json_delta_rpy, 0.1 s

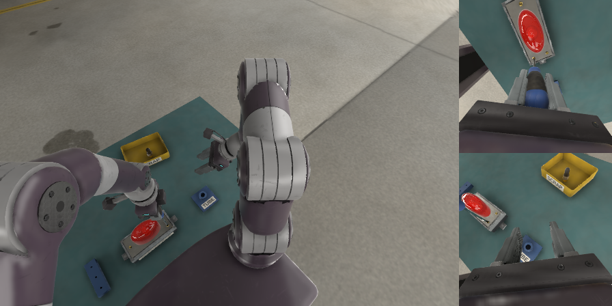R 385 -256 178, 51 52 -69, 72 -70 1, 50. L 333 -48 189, 4 1 -100, 84 -54 3, 30. Base. Camera -5 -50 854, 43 -38 -82, -66 -75 0

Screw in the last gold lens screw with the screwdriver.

{"left": {"position": {"x": 0.8, "y": -0.1, "z": -0.1}, "rotation": {"roll": -0.4, "pitch": -0.1, "yaw": -10.6}, "grip": 0.22}}
